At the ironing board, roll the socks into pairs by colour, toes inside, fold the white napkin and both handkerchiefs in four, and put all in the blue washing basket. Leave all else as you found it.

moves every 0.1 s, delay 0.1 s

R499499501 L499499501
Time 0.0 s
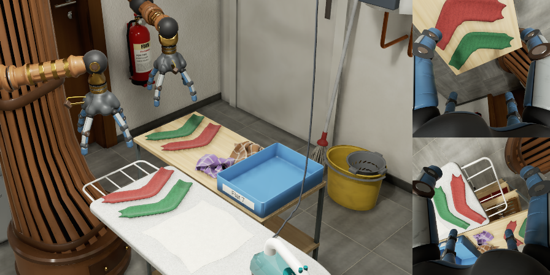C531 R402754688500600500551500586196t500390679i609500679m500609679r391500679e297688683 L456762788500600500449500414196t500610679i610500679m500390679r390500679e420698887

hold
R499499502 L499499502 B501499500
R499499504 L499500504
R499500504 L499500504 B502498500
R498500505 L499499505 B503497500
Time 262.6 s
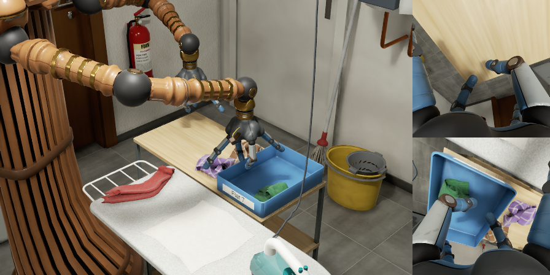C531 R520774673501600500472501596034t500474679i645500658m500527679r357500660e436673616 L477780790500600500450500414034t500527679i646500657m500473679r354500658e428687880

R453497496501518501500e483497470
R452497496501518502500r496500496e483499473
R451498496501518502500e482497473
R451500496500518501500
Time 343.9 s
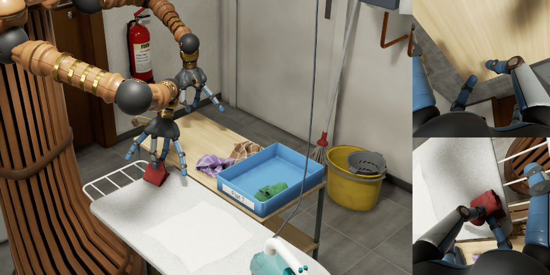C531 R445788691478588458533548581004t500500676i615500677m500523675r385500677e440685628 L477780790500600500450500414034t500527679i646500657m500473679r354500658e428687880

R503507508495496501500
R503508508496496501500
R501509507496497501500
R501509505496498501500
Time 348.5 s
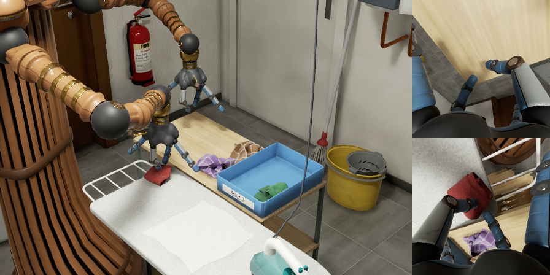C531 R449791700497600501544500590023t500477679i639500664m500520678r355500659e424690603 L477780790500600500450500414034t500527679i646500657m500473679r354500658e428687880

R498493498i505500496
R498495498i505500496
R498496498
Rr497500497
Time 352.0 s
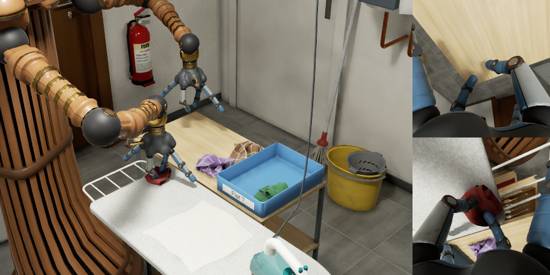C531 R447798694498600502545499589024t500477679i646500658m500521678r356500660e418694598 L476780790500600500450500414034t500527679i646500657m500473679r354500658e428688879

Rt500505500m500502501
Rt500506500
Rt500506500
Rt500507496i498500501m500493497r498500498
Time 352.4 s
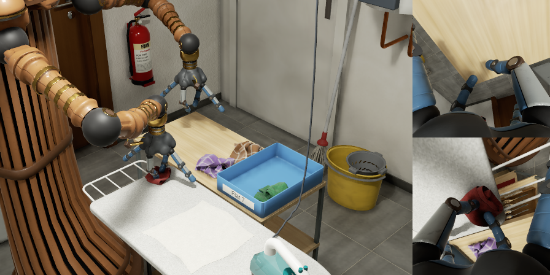C531 R447798694497600502545499589019t500483680i646500658m500521677r357500661e418694598 L476780790500600500450500414034t500527679i646500657m500473679r354500658e428687879

Rt500516490i495500504m500479489r501500501
Rt500522484i492500506m500469480r505500504
Rt500518488i492500506m500475484r507500506
Ri492500506r508500506
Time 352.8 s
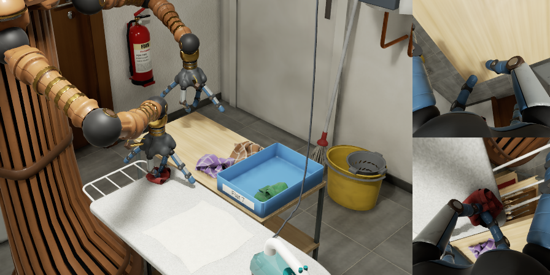C531 R447799693497600501545500589000t500491674i638500663m500511672r362500665e418694599 L477780790500600500450500414034t500527679i646500657m500473679r354500658e428687879

Ri492500506r508500506
Ri492500505r507500505
Ri492500505
Ri492500505r502500501
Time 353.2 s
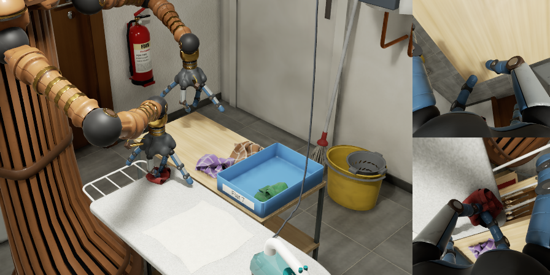C531 R446799693497600501545500589000t500491675i629500670m500511672r370500671e418694599 L476780790500600500450500414034t500527679i646500657m500473679r354500658e428687880

Ri492500505
Ri491500505r501500501
Ri492500504r504500502
hold
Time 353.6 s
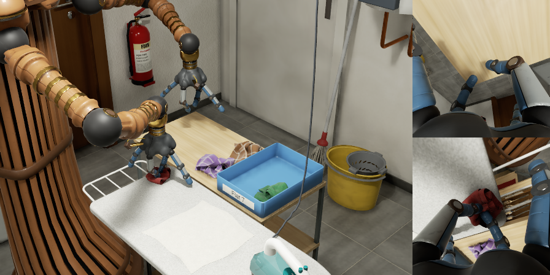C531 R446799693497600501545500589000t500491675i619500675m500511672r372500672e418694599 L477780790500600500450500414034t500527679i646500657m500473679r354500658e428687880

Ri496500502r502500501
Ri498500501r503500502
Rr504500502
Rr503500501
hold
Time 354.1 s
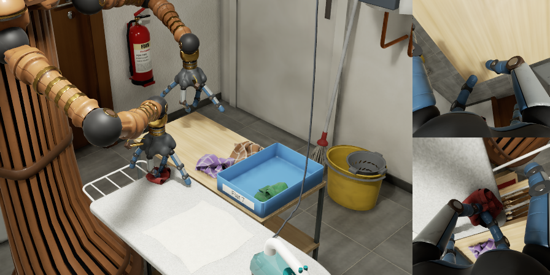C531 R447799693497600501545500589000t500491675i616500677m500511672r379500675e418694599 L477780790500600500450500414034t500527679i646500657m500473679r354500658e428687880

Rr502500501
Rr504500502
Rr505500502
Rr503500501
Rr503500501
hold
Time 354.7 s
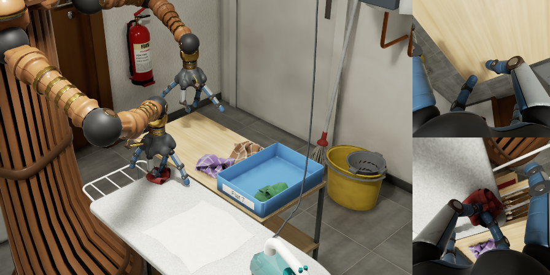C531 R447799693497600501545500589000t500491675i616500677m500511672r384500677e418694599 L477780790500600500450500414034t500527679i646500657m500473679r354500658e428687880

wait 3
R499500500e502498501
R499498500e503496501
R498494500
R498489500
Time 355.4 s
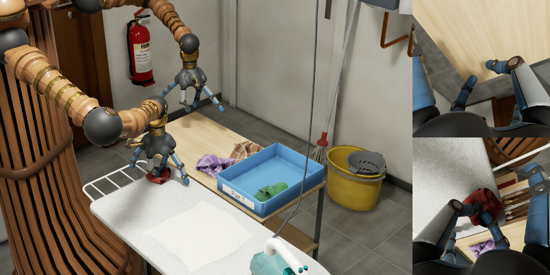C531 R446798693497600501545500589000t500491675i616500677m500511673r384500677e419692599 L477780790500600500450500414034t500527679i646500657m500473679r354500658e428688880

R499486499
R500484499500501500500
R500484499500503500500
R501484499500503500500
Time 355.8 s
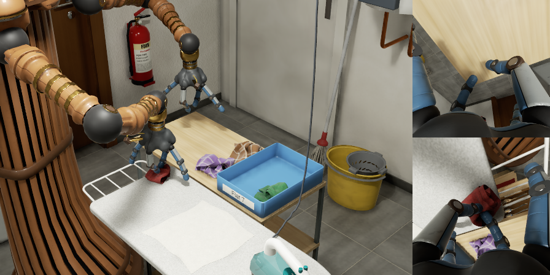C531 R447792693497600501546500589000t500491675i616500677m500511673r384500677e419689597 L477780790500600500450500414034t500527679i646500657m500473679r354500658e428687880

R502484499500503500500
R503484499500503500500
R504486499500503500500e503491500
R503488499500502500500
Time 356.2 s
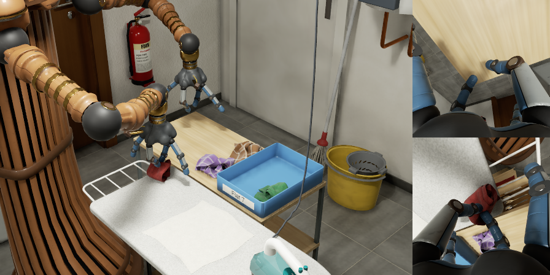C531 R448785693497600501550500586000t500491675i616500677m500511673r384500677e419686596 L477780790500600500450500414034t500527679i646500657m500473679r354500658e428687880

R502491499500501500500
R501495499500501500500
R500498499
R499499499
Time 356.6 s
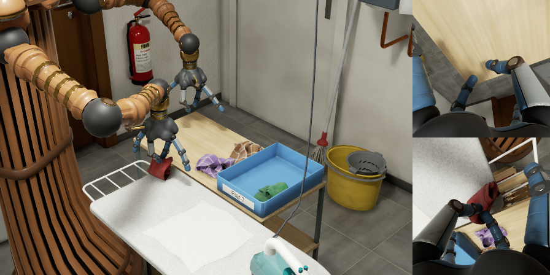C531 R450782693497600501552500585000t500491675i616500677m500511673r384500677e420685596 L477780790500600500450500414034t500527679i646500657m500473679r354500658e428687880

hold
hold
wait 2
R498501499
R497502499
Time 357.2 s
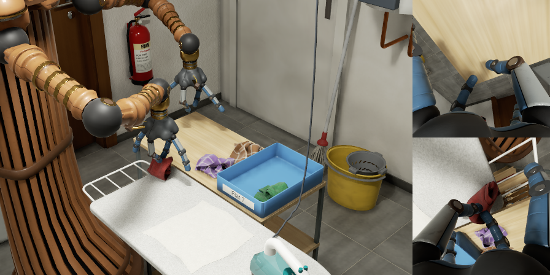C531 R449782693497600501552500585000t500491675i616500677m500511673r384500677e420685596 L477780790500600500450500414034t500527679i646500657m500473679r354500658e428687880

R495505499500499500500
R493508498500498500500
R493510498500498500500
R493512498500497500500
